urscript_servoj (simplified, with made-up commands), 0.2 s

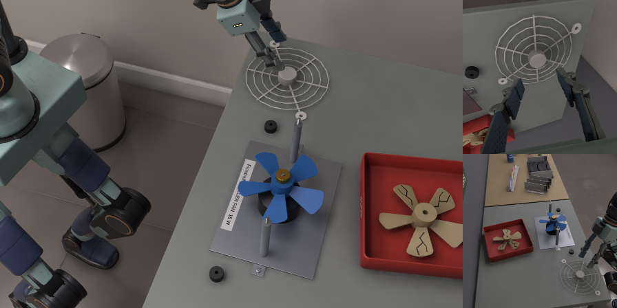R joints -51 13 -10 113 7 24 14, 443 377 105, 37 34 -86, -42 89 17, 60. Torso joints 257. Base. Camera 822 -453 1018, -29 50 -82, 86 51 0
servoj([-0.8939, 0.2329, -0.1771, 1.9680, 0.1150, 0.4183, 0.2435])
rq_move(144)
set_torso([0.257])
set_base([0.000, 0.000, 0.0000])

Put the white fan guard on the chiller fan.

servoj([-0.8108, 0.2719, -0.0740, 2.0401, 0.0988, 0.2455, -0.0256])
